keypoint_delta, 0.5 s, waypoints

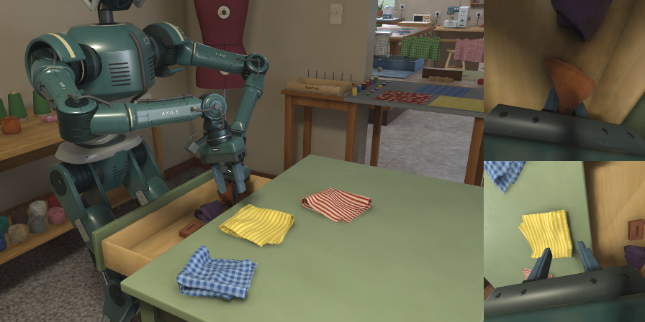R -33 470 1060, 22 97 -12, -81 25 54, 50. L -46 673 1439, -7 100 5, -83 -8 55, 19. Base. Camera 1362, -1 35 94, 100 2 0

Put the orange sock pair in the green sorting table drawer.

R500499500 L499500500476498517528502483 B501500500
